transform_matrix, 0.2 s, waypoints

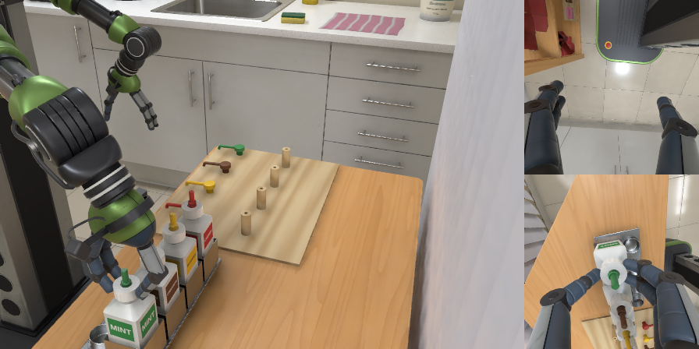R 540 -445 915, -7 0 -100, -99 10 7, 28, tips 0 -22 145, 12 24 146, -12 23 146. L 122 222 820, 0 0 -100, -100 0 0, 126, tips 0 75 145, 12 -74 147, -12 -74 147. Base. Camera 873 -877 1394, -27 82 -50, 95 32 1
right matrix: -0.097 -0.993 -0.069 0.540 -0.995 0.097 0.005 -0.445 0.002 0.069 -0.998 0.915; gripper: 0.028; thumb: 0.000 -0.022 0.145; index: 0.012 0.024 0.146; middle: -0.012 0.023 0.146
left matrix: 0.000 -1.000 -0.002 0.122 -1.000 0.000 0.001 0.222 0.000 0.002 -1.000 0.820; gripper: 0.126; thumb: 0.000 0.075 0.145; index: 0.012 -0.074 0.147; middle: -0.012 -0.074 0.147
base: 0.000 0.000 0.000

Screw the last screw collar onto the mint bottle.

right matrix: 0.035 -0.997 -0.070 0.540 -0.999 -0.035 -0.004 -0.445 0.002 0.070 -0.998 0.916; gripper: 0.030; thumb: 0.000 -0.023 0.144; index: 0.012 0.026 0.146; middle: -0.012 0.025 0.146
